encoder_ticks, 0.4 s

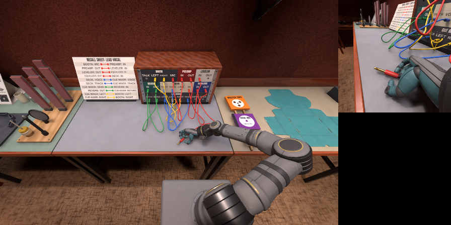R joints 66 75 58 110 -13 32 -44, 414 76 -1, -39 50 -78, 78 62 1, 13, tips 15 21 90, 14 57 91, 5 37 62. Torso joints 561. Base. Head 0 49. Camera 17 158 710, 66 0 -75, 0 -100 0
2803,2905,2706,3303,1895,2413,1552,13,15,21,90,14,57,91,5,37,62,561,0,0,2048,2047,2603

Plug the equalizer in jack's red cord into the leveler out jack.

2803,2909,2704,3302,1894,2412,1550,6,15,26,90,15,52,91,5,37,63,561,0,0,2048,2047,2603
